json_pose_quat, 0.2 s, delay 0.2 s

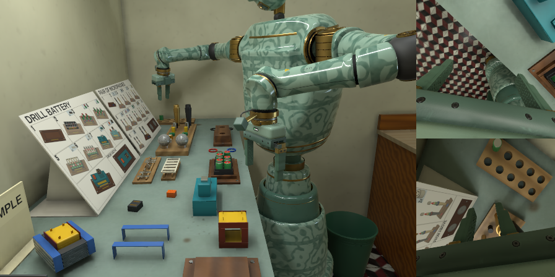R 315 -601 967, 0 -20 -98, -97 -24 5, 35. L 379 310 901, 0 0 -100, 0 -100 0, 110. Base. Camera 828 879 1198, -44 -85 -29, -88 47 -3
{"right": {"position": [0.315, -0.601, 0.967], "rotation": [0.080, 0.785, -0.611, 0.062], "gripper": 0.035}, "left": {"position": [0.379, 0.310, 0.901], "rotation": [0.000, -1.000, 0.000, 0.000], "gripper": 0.110}, "base": [0.000, 0.000, 0.000]}

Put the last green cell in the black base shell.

{"right": {"position": [0.296, -0.700, 0.970], "rotation": [0.087, 0.725, -0.678, 0.080]}, "left": {"position": [0.379, 0.310, 0.900]}}
